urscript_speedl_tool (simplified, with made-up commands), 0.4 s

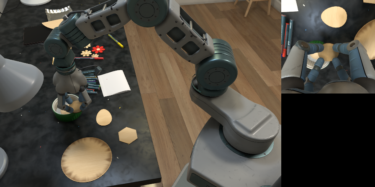R -227 674 611, 1 100 0, -50 0 -87, 38, tips 0 -28 158, 29 0 157, 0 29 158, -29 0 157. Camera 760, 1 71 70, 100 -1 0

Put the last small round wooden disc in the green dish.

speedl(in_tool([-0.124, -0.009, 0.024, 0.00, 0.00, 0.00]), a=5)
rq_move(218)
set_thumb([0.000, 0.000, 0.000])
set_index([0.000, 0.000, 0.000])
set_middle([0.000, 0.000, 0.000])
set_ring([0.000, 0.000, 0.000])
